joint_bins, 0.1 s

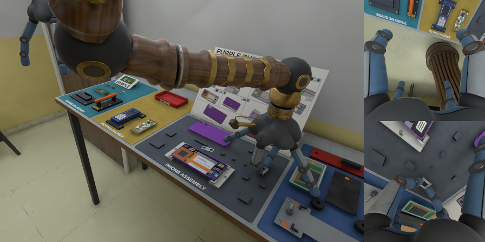R joints -55 39 112 98 -35 -81 -26, 513 -377 24, 2 -1 -100, 85 -53 3, 19, tips 0 -19 178, 143 0 160, 0 19 178, -142 0 161. L joints 72 38 -89 123 44 -116 168, 523 267 269, 0 0 -100, 61 -79 0, 195, tips 0 110 179, 110 0 179, 0 -110 179, -110 0 179. Torso joints 576. Camera -20 -267 469, 82 23 -53, 29 -96 3

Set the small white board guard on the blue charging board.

128 128 128 128 128 128 128 24 128 129 128 129 128 126 128 127 128 126 128 126 128 128 128 128 128 128 128 255 128 128 128 128 128 128 128 128 128 128 128 128 128
